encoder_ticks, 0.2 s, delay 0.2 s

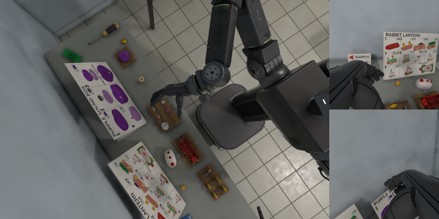R joints 8 121 19 137 -109 61 -35, 462 -270 1297, 67 42 -61, 52 -85 -3, 81, tips 13 -10 103, 18 89 104, 3 90 105, -11 90 102, -24 88 86. L joints -18 68 23 126 91 -60 48, 415 272 1073, -8 -72 -69, -98 -8 19, 81, tips 13 10 103, 18 -89 104, 3 -90 105, -11 -90 102, -24 -88 86. Torso joints 783. Base. Camera 506 -223 2058, -5 -7 -100, -82 57 1
2135,3420,2260,3611,810,2746,1654,81,13,-10,103,18,89,104,3,90,105,-11,90,102,-24,88,86,1847,2826,2311,3482,3088,1369,2598,81,13,10,103,18,-89,104,3,-90,105,-11,-90,102,-24,-88,86,783,0,0,2048

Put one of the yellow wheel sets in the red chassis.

2134,3421,2261,3609,811,2746,1654,81,13,-10,103,18,89,104,3,90,105,-11,90,102,-24,88,86,1785,2648,2288,3426,3137,1385,2227,81,13,10,103,18,-89,104,3,-89,105,-11,-90,102,-24,-88,86,782,0,0,2048
